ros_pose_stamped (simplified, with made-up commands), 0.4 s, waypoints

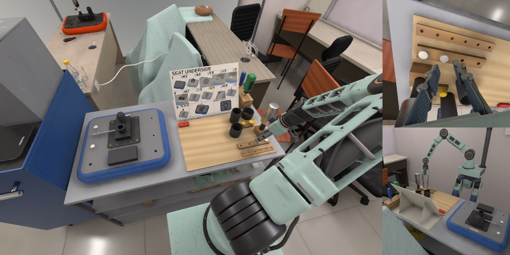R 390 -358 73, 27 16 -95, -50 87 1, 33. Base. Camera -6 117 774, 61 -14 -78, -23 -97 0
pose: {position: {x: 0.3896, y: -0.3585, z: 0.0725}, orientation: {x: -0.254, y: 0.954, z: 0.043, w: 0.152}}
gripper: {position: 0.0327}
base: {forward: 0.0000, left: 0.0000, turn_left: 0.000}

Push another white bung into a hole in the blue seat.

pose: {position: {x: 0.3898, y: -0.3591, z: 0.0457}, orientation: {x: -0.254, y: 0.955, z: 0.041, w: 0.151}}
base: {forward: 0.0001, left: 0.0001, turn_left: 0.000}
